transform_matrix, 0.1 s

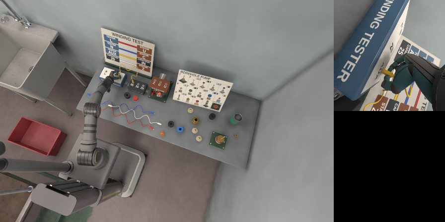R 708 151 75, 63 -57 -52, 65 76 -4, 5, tips 15 26 90, 15 49 92, 5 38 52. Base. Camera 127 -429 1416, 30 9 -95, 34 -94 2
matrix: -0.414 0.653 0.634 0.708 0.316 0.757 -0.572 0.151 -0.853 -0.036 -0.520 0.075; gripper: 0.005; thumb: 0.015 0.026 0.090; index: 0.015 0.049 0.092; middle: 0.005 0.038 0.052
base: 0.000 0.000 0.000

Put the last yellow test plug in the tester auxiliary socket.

matrix: -0.415 0.653 0.634 0.699 0.317 0.757 -0.572 0.159 -0.853 -0.036 -0.520 0.077; gripper: 0.010; thumb: 0.014 0.021 0.091; index: 0.015 0.055 0.092; middle: 0.005 0.037 0.054
